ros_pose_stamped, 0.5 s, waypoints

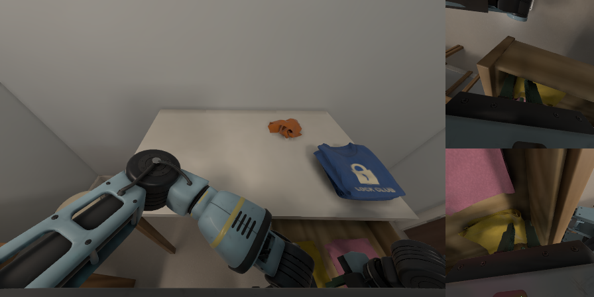R 200 -294 750, -16 34 -93, -99 -2 16, 22. L 194 -191 754, -18 -34 -92, 98 -3 -18, 22. Base. Head 0 46. Camera 202 0 1292, 70 0 -72, 0 -100 0
right_pose: {position: {x: 0.2000, y: -0.2941, z: 0.7498}, orientation: {x: -0.692, y: 0.697, z: 0.180, w: 0.064}}
right_gripper: {position: 0.0223}
left_pose: {position: {x: 0.1938, y: -0.1913, z: 0.7538}, orientation: {x: 0.692, y: 0.694, z: -0.188, w: 0.058}}
left_gripper: {position: 0.0217}
base: {forward: 0.0000, left: 0.0000, turn_left: 0.000}
head: {pan: 0.000, tilt: 0.801}

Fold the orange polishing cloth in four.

right_pose: {position: {x: 0.2672, y: -0.2933, z: 0.8177}, orientation: {x: -0.683, y: 0.705, z: 0.185, w: 0.056}}
left_pose: {position: {x: 0.2500, y: -0.1797, z: 0.8341}, orientation: {x: 0.691, y: 0.693, z: -0.183, w: 0.090}}
head: {pan: -0.001, tilt: 0.801}
